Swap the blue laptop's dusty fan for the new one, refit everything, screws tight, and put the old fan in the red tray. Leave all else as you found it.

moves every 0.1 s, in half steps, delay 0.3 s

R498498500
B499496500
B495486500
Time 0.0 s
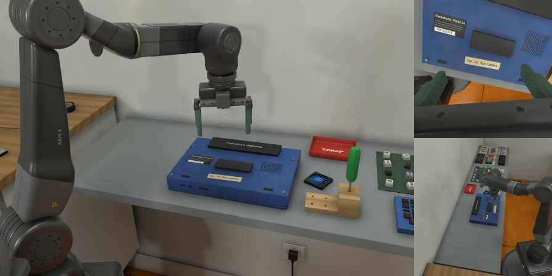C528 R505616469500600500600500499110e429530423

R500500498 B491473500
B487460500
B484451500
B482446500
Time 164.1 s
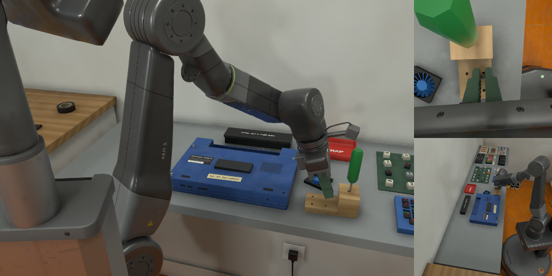C528 R565644436531595492476500403006e482532409

hold
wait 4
R498506501
R498512501
R498514501
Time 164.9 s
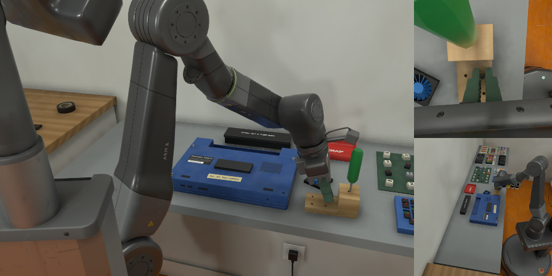C528 R565646436531595492476500403006e482532409

R498510500
R498506500
hold
hold
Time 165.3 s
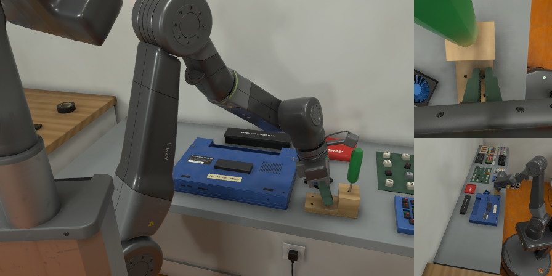C528 R565649436531595492476500403006e484533410

hold
R498502500
R498504500
hold
R498500500
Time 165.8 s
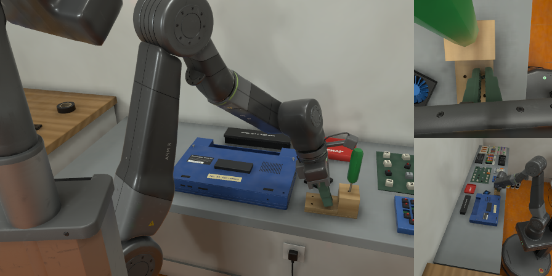C528 R565649436531595492476500403006e484533411

hold
hold
R498498500500500500511
hold
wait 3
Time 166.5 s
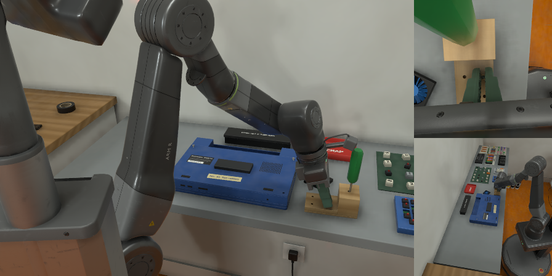C528 R565650436531595492476500403006e485533411

hold
R498490500
R498476500
R495460511
R490450535500502500500
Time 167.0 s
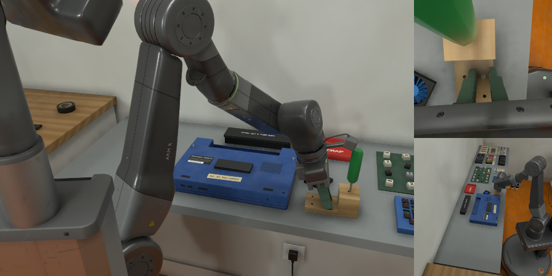C528 R565650436531595492476500403017e485533411

R484452560500504500500
R479466581500506500500
R475480591500506500500
R474482593500506500500
